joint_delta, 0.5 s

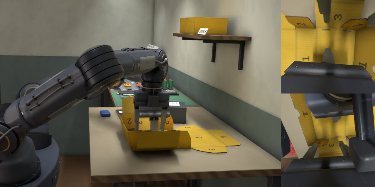R joints 13 49 63 84 -56 91 -35, 483 -76 83, -2 0 -100, 100 1 -2, 76. L joints 18 61 64 85 -57 70 -35, 516 3 17, 1 -35 -94, -100 0 -1, 0. Torso joints 390. Base. Camera 287 -1143 404, 15 97 -19, 99 -14 3

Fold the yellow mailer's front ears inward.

R505509489511481475501501 L501455532504546534507540 T498 B500500500
